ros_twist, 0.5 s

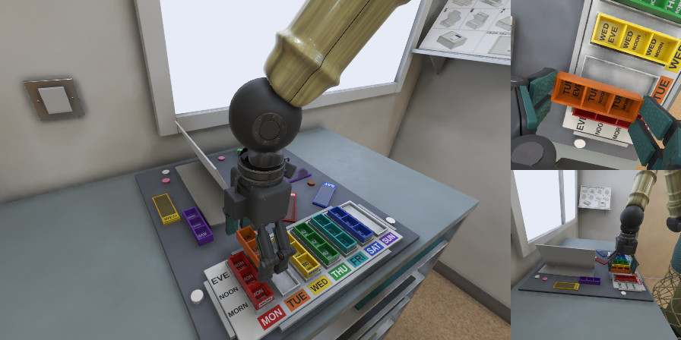R 617 4 67, 1 1 -100, -95 31 -1, 95. Base. Camera 447 229 398, 52 -67 -53, -77 -64 4

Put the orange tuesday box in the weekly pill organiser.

twist: {linear: {x: -0.047, y: -0.019, z: -0.022}, angular: {x: 0.00, y: 0.01, z: 0.01}}
gripper: {position: 0.086}
cmd_vel: {linear: {x: 0.000, y: 0.000}, angular: {z: 0.000}}
